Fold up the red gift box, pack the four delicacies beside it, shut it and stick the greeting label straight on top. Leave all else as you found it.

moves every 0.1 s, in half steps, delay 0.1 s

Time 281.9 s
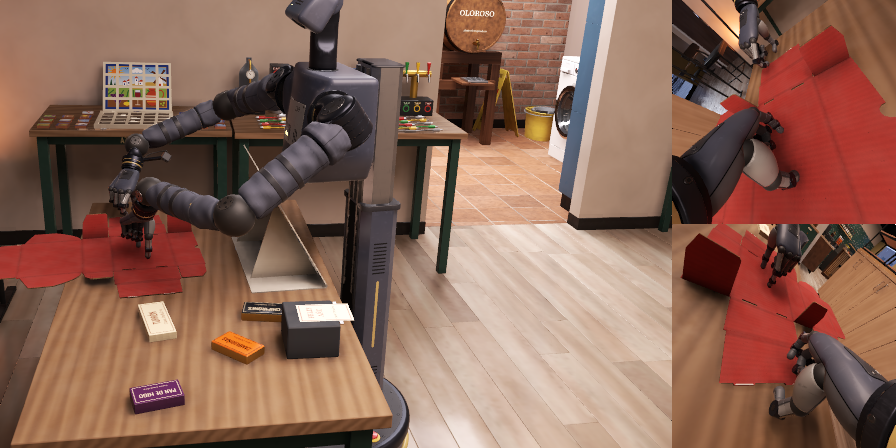C520 R355694775499600492486492401030t516516607i516578608m506544575r490540566l479539560e422619832 L381693709499600500555500416044t512492624i515411625m506456574r490460566l479461559e450640634

R503522496500502500500 Li501500500
R500518496 L505532493t500503500
R500512496
R500506496 Li501499500
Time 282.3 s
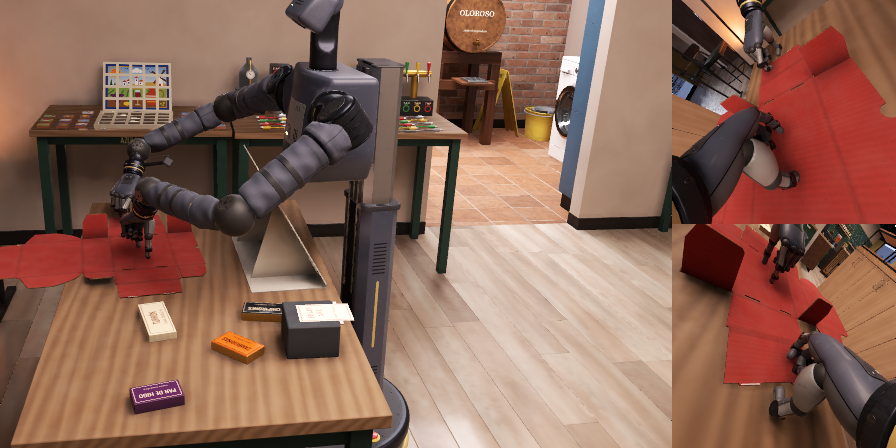C520 R356698775499600491484491402030t516516607i516578608m506544575r490540566l479539560e422620831 L381693710499600500555500416044t512493624i515412624m506456574r490460566l479461559e450640635

R502504487 Lt500503500
R503504480
R504504478 Li501498499
R506504477t501501500 Li501498500
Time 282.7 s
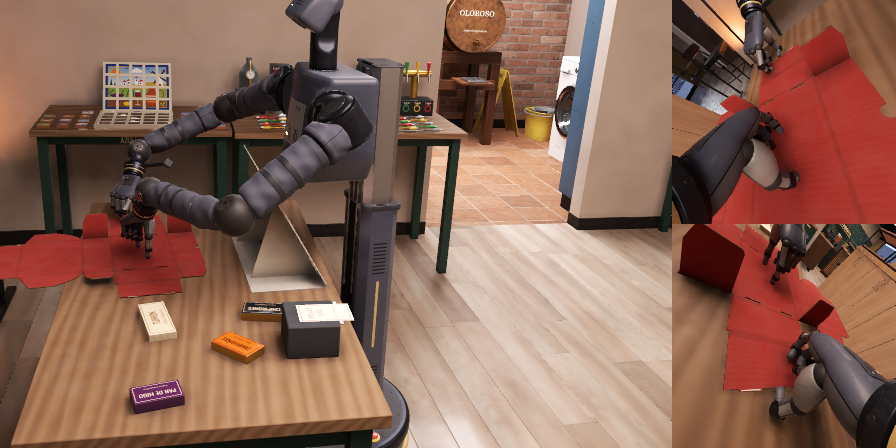C520 R356697773499600492484492402031t515514607i516578608m506544575r490540566l479539560e422620831 L381693710499600500555500416044t512493623i515412624m506456574r490460566l479461559e450640635

R505506479499500498500
R502502483t503504499
R500492484 L504530491i501497500
R500478484t504505498 Li501496500
